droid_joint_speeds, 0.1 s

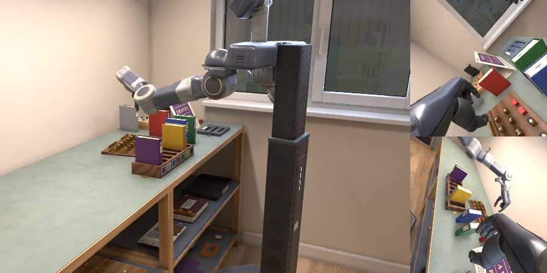R joints 80 64 -51 110 98 -98 -39, 386 -297 264, 14 0 -99, 46 88 7, 42, tips 15 18 124, 21 75 125, 4 75 125, -12 76 122, -28 78 109. L joints 5 76 -55 39 92 -61 -62, 676 -50 202, 22 -22 -95, -18 95 -26, 26, tips 15 -19 124, 15 -75 126, 6 -44 74, -10 -40 66, -22 -39 59. Torso joints 626. Base. Camera -581 1392 590, 50 -82 -28, -85 -52 2

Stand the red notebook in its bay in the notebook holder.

[0.01, -0.01, -0.01, -0.04, 0.00, -0.01, -0.05, 0.56, 0.000, 0.000, 0.000, 0.000, 0.000, 0.000, 0.000, 0.000, 0.000, 0.000, 0.000, 0.000, 0.000, 0.000, 0.000, -0.04, 0.02, 0.00, -0.06, 0.00, 0.01, -0.01, 0.73, 0.000, 0.000, 0.000, 0.000, 0.000, 0.000, 0.000, 0.000, 0.000, 0.000, 0.000, 0.000, 0.000, 0.000, 0.000, 0.000, 0.010, -0.037, 0.00]
